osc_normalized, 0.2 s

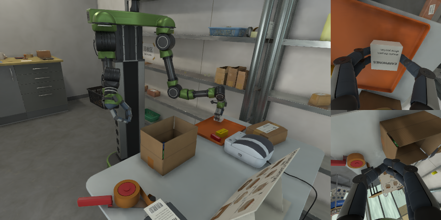R 509 -272 258, 45 38 -81, -20 92 32, 0, tips 0 -4 144, 12 3 146, -12 6 146. L 419 540 55, 1 0 -100, -34 94 0, 55, tips 0 36 145, 12 -37 146, -12 -37 146. Base. Camera 1298 -577 666, -76 52 -39, 55 84 4

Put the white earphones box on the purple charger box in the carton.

[0.000, 0.000, 0.000, 0.000, 0.000, 0.000, 1.00, 0.000, 0.000, 0.000, 0.000, 0.000, 0.000, 0.000, 0.000, 0.000, 0.024, -0.122, 0.152, -0.011, -0.155, 0.101, 0.36, 0.000, 0.000, 0.000, 0.000, 0.000, 0.000, 0.000, 0.000, 0.000, 0.000, 0.000, 0.000]
